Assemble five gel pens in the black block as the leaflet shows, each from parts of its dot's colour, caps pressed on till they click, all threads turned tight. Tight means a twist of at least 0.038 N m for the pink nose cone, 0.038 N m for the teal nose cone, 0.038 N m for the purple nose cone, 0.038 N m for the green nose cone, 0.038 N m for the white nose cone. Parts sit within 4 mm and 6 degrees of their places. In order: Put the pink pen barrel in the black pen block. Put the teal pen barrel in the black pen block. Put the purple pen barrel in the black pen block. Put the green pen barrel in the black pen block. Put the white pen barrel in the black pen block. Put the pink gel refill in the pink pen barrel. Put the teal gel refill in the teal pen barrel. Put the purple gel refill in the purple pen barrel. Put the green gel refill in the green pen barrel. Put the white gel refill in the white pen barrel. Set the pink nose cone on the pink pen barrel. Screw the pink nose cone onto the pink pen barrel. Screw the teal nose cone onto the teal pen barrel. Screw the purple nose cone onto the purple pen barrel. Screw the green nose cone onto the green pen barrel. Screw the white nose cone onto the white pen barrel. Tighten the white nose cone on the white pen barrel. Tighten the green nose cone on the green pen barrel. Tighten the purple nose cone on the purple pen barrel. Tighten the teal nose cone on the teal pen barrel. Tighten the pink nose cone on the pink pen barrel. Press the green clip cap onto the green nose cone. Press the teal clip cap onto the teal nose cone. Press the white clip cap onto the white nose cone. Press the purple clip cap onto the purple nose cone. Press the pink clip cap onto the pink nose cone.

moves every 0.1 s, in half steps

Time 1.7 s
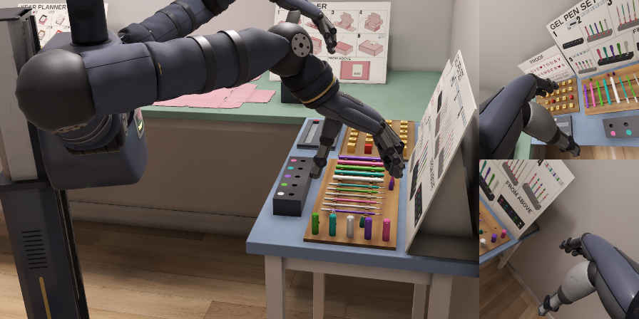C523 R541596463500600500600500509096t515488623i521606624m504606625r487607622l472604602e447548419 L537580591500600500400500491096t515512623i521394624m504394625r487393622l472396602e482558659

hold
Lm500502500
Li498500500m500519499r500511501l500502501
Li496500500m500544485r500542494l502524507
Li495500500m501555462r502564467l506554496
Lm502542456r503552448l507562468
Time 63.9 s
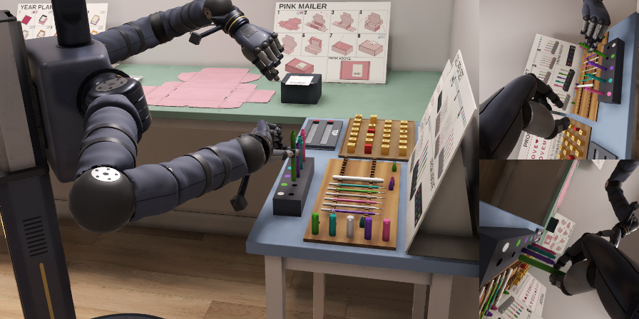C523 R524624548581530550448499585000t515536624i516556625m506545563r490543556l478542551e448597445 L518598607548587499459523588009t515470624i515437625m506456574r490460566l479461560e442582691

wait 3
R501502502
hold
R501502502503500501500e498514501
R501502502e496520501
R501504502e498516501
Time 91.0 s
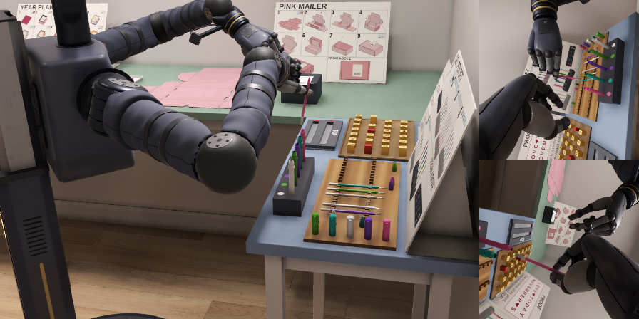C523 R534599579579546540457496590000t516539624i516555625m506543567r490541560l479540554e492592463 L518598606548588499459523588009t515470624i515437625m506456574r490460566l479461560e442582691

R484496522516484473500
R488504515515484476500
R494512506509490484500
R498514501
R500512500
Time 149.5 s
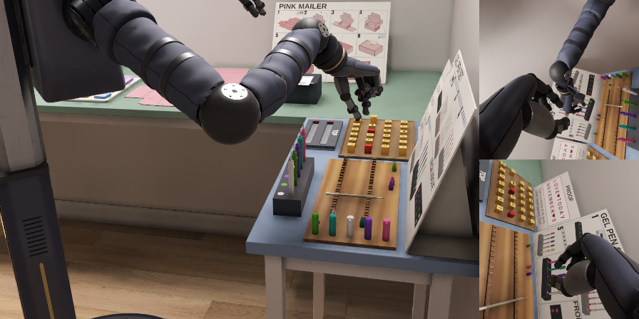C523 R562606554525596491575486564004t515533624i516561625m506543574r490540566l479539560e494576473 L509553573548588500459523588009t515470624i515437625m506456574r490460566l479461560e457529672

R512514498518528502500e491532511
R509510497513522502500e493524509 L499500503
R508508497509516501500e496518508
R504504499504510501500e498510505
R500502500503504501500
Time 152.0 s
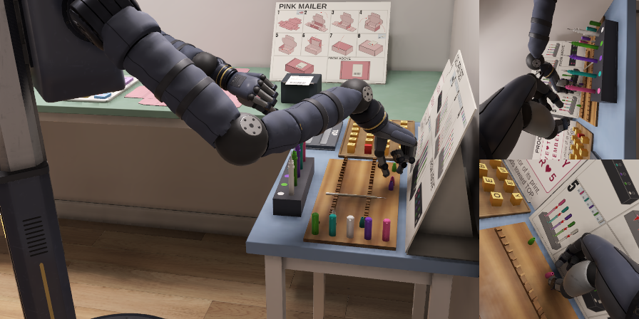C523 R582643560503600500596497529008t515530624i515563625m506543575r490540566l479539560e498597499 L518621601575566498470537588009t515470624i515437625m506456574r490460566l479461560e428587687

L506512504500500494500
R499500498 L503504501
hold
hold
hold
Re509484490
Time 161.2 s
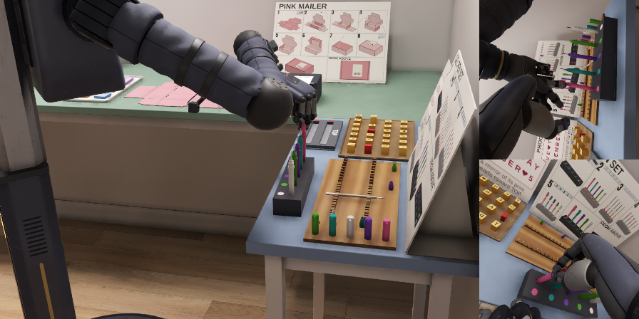C523 R534622582508600500593493464000t515543624i517552625m507544569r490540561l479540555e510585512 L519622602577564498471537588009t515470624i515437625m506456574r490460566l479461560e426589686

Rm500500497l500500498
Rm500500497r500501497l500500498
Rm500500497l500501498
Rt502510497m500500497l500501498
R499498498m500501498r500501499
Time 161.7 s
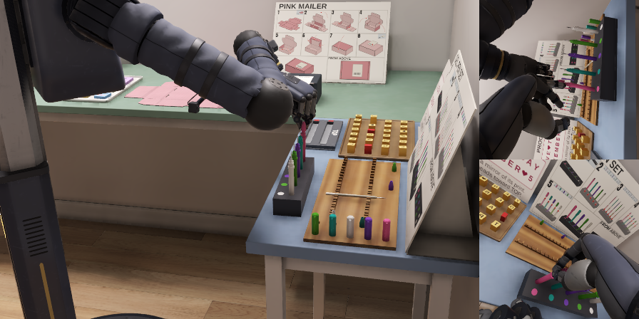C523 R534622582508600500593493464000t514545623i517551624m507544564r490541557l479541552e510585512 L519622602577564498471537588009t515470624i515437625m506456574r490460566l479461560e426589686

R499490498m500501498l500501499e506488500
R499478498r499501499e513476500
R500470500r499501499e521462499
R500468500t503508497i501493498e523454500
R502474499t503503498i500498499m500500502r500500502l500500501e517462500
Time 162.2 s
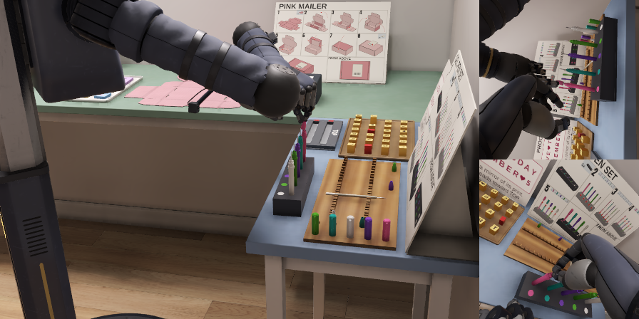C523 R534617582508600500593493464000t513545623i517550624m507545563r490542556l478542551e514578512 L519622602577564498471537588009t515470624i515437625m506456574r490460566l479461560e427589686

R500484500t503492500i499507500m500499507r500498507l500499503e509478501
R498492501t502487501i498512501m500497508r500499508l501498505e504488501
Rt502488501m499499508r500499507l500499504
Rm499500505r500500504
Rm500500502l500500502
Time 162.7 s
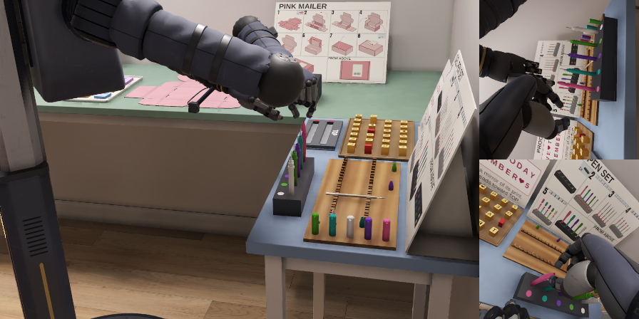C523 R534614582508600500593493464007t515531624i515563626m506543573r490540565l478540556e515574512 L519622602577564498471537588009t515470624i515437625m506456574r490460566l479461560e426589686

R500500500500492500500i500501500m500500502
R500498500500464500500
R502496499501436502500l500500501
R501492497499424503500
R499490496499420503500
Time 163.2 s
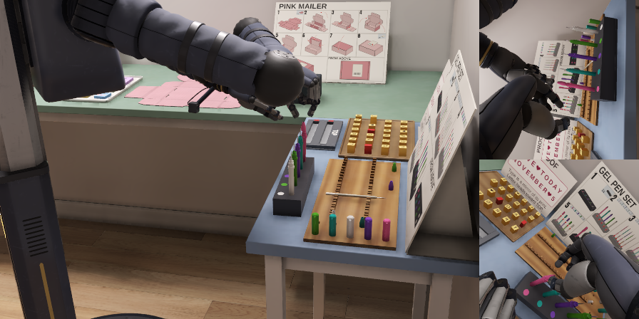C523 R534613582506600502600494503008t515530624i515564626m506543574r490540566l478540558e514570500 L519622602577564498471537588009t515470624i515437625m506456574r490460566l479461560e426589686

R499490496501420502500l501500501e476458417
R501490497501422502500e474458426
R502492495499422503500e473464435
R504494492500420500500l500499501e473470448
R502500495500420500500
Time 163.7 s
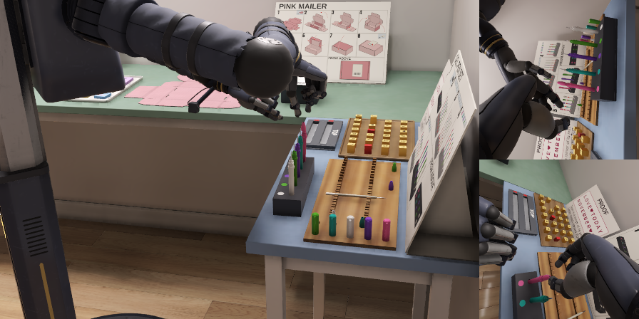C523 R534612581503600503571496571008t515530624i515564626m506543574r490540566l479540559e507560482 L519622602577564498471537588009t515470624i515437625m506456574r490460566l479461560e426589686

R501504497500422500500
R503504501500424500500
R503504501500430500500
R503508501500456500500
R500512500
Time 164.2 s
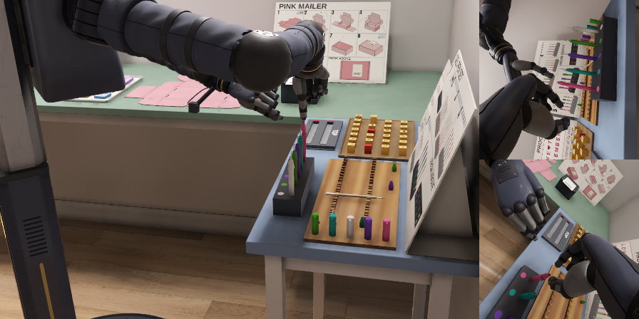C523 R534613581501600503516497599008t515530624i515564626m506543574r490540566l478539560e507558480 L519622602577564498471537588009t515470624i515437625m506456574r490460566l479461560e426589686

R498512501
R500510500
R500506500
hold
hold
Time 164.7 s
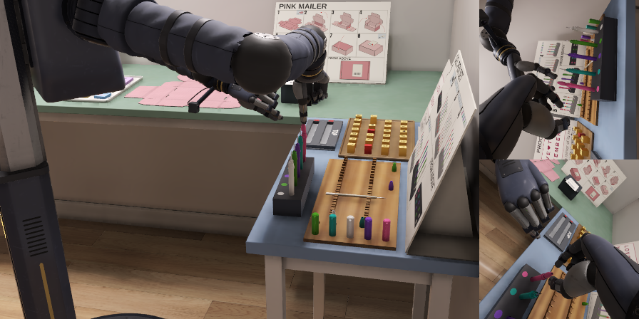C523 R534615581501600503515497599008t515530624i515564626m506543574r490540566l478539560e507558481 L519622602577564498471537588009t515470624i515437625m506456574r490460566l479461560e426589686

R497508499t500499500i500501500
R497516499501500502500
R499522498
R500522500
R500516500
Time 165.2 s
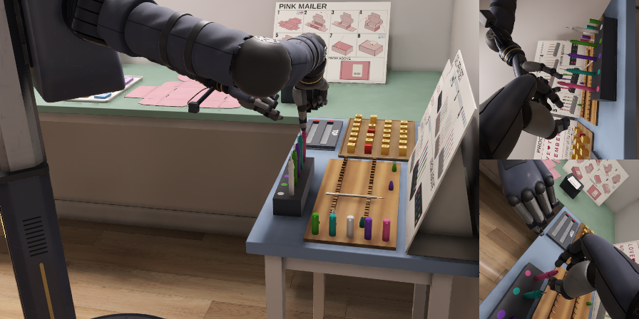C523 R534619581500600503515497599009t515529624i515564626m506543574r490540566l478539560e507560481 L519622602577564498471537588009t515470624i515437625m506456574r490460566l479461560e426589686

R500508500
R500504500
hold
hold
Rt500504500i500495500
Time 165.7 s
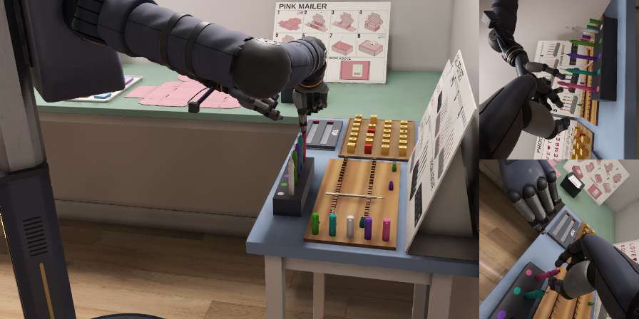C523 R534621581500600503515497599009t515529624i515564626m506543574r490540566l478539560e507561481 L519622602577564498471537588009t515470624i515437625m506456574r490460566l479461560e426589686

Rt500505500
Ri500494500
Rt500504500i501494500
Rt500504500i501494500
Rt500504500i501494500
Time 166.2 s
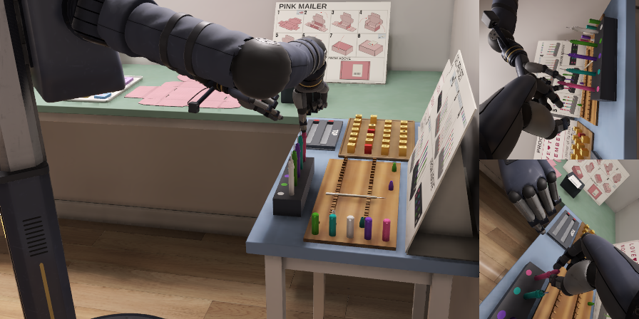C523 R534621581500600503515497599001t515534625i516557626m506543574r490540566l478539560e507561481 L519622602577564498471537588009t515470624i515437625m506456574r490460566l479461560e426589686

Rt501503499i501496498m500500499l501500499
Rt501508497i501492496m500500497r500500497l501500497
Rt501509497i501492496
R499498498t501511497i501491497m500500497r500500497
R500494500t501510497m500500497r500500497l501500497
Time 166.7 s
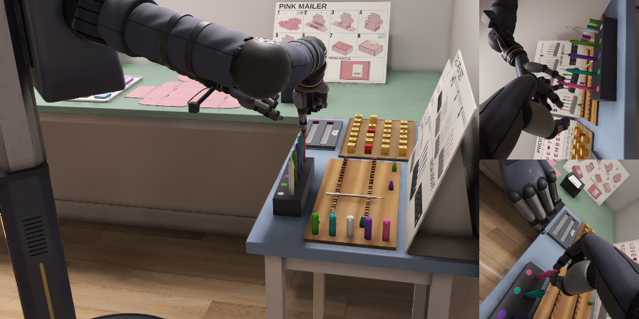C523 R534620580500600503515497599000t515535624i516556626m506543571r490540563l479539557e507560481 L519622602577564498471537588009t515470624i515437625m506456574r490460566l479461560e426589686

R500488500m500500497
R500484500m500500497r500500497
R500482500m500500497r500500497l500500498e502488499
R498482501e502488499
R498492501m500500497r500501497l500501498e503492503
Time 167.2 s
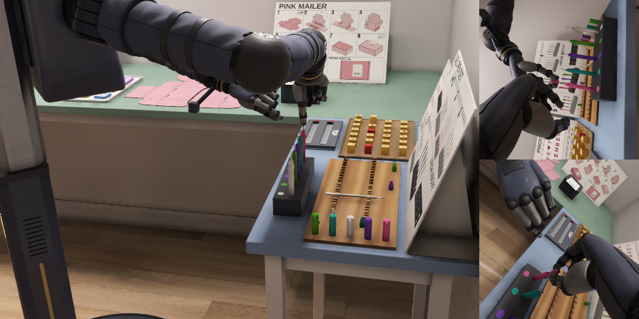C523 R534617581500600503515497599000t515536624i516556626m506544567r490540559l479539553e507558481 L519622602577564498471537588009t515470624i515437625m506456574r490460566l479461560e426589686

R500504500e501502502
R500508500m500500497l500501499e501502502
R500508500e501502502
R500504500m500501498r500501499l500501499
hold
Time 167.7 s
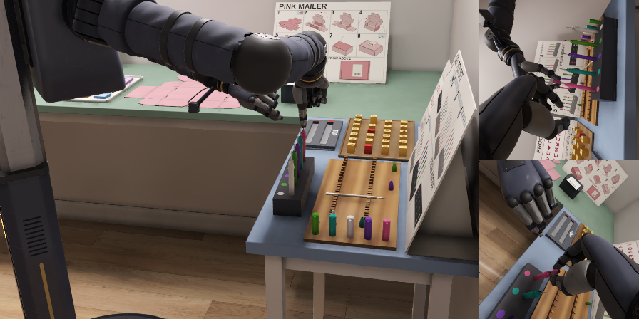C523 R534618581500600503515497599000t515536624i516556626m506545563r490541557l478541551e507559481 L519622602577564498471537588009t515470624i515437625m506456574r490460566l479461560e426589686

hold
R500502500501500502500t502510497i502488496r499501499l500501500
R501504502503500503500t502513496i502486495
R501504502503498503500r500501499
R500506500
R498510501
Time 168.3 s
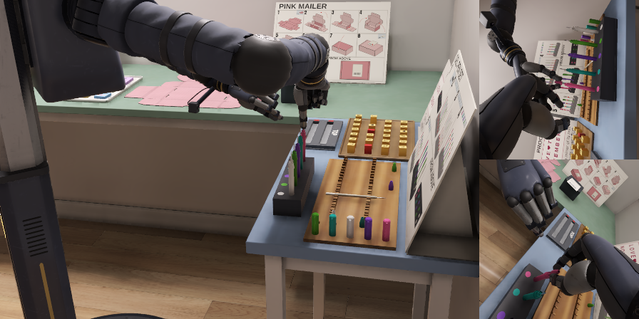C523 R534619581498600505514496599000t515535624i516555626m506545563r490543556l478542551e507559481 L519622602577564498471537588009t515470624i515437625m506456574r490460566l479461560e426589686

R498512501
R500510500
R500508500
R500506500
R500506500500504500500
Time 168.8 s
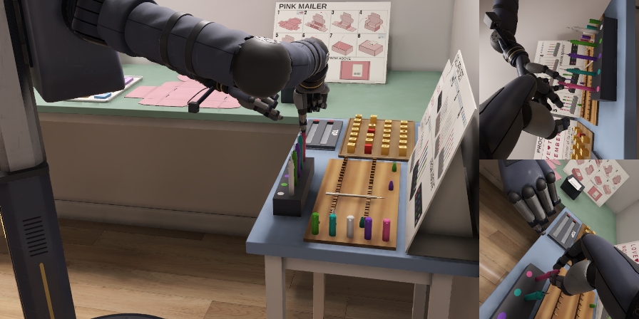C523 R534621581498600505514496599000t515535624i516555626m506545563r490543556l478542551e507560481 L519622602577564498471537588009t515470624i515437625m506456574r490460566l479461560e426589686

R499506498500524500500
R499506498498546501500
R497506499498560501500e489524493
R497506499500568500500
R499506498500580500500e491552511
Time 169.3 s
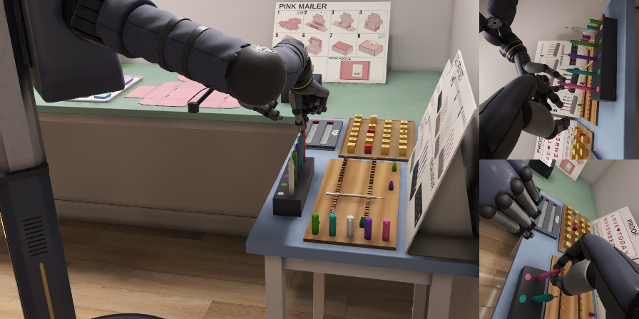C523 R534621581500600505554496584000t513536624i516555626m506545563r490543556l478542551e505564480 L519622602577564498471537588009t515470624i515437625m506456574r490460566l479461560e426589686

R502506499500592500500
R502506499499598498500t505513496
R500504500499598498500
R500504500500598500500e526542588
R500506500498598501500
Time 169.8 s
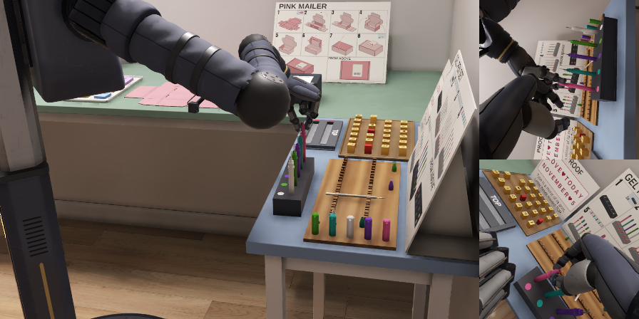C523 R534621581504600504599496511000t514535624i516555626m506545563r490543556l478542551e508578495 L519622602577564498471537588009t515470624i515437625m506456574r490460566l479461560e426589686

R500504500497584499500e517536592
R498502501497566499500
R498502501498556501500e525482559
R498502501498556501500e549420557
R500502500498566501500e555386568
